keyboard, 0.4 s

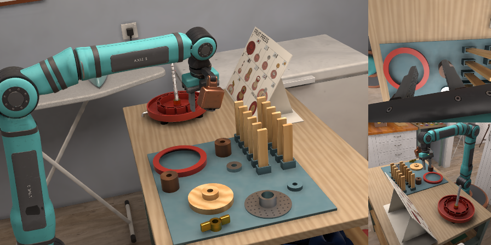R -14 644 1459, -7 98 18, 93 0 37, 47. Base. Camera 820, -5 43 90, 99 11 0

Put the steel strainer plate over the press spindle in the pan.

> d39 f27 s98 i3 j1 z5
